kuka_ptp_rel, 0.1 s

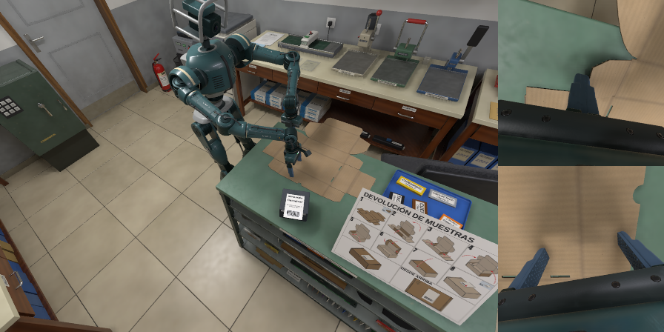R joints 74 9 -83 41 73 -71 22, 644 -115 866, 17 3 -98, 18 -98 0, 105. L joints 82 21 -99 83 77 -78 156, 508 82 886, 9 6 -99, 100 1 9, 0. Torso joints 434. Base. Camera 981 -793 1786, -45 46 -76, 78 61 -10

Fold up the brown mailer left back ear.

R: PTP_REL {A1 -0.01, A2 -0.05, A3 0.00, A4 -0.08, A5 0.00, A6 0.02, A7 -0.03}
R: GRIP(105.0)
L: PTP_REL {A1 0.67, A2 -0.68, A3 0.81, A4 -2.16, A5 0.90, A6 -0.84, A7 -1.80}
L: GRIP(0.2)
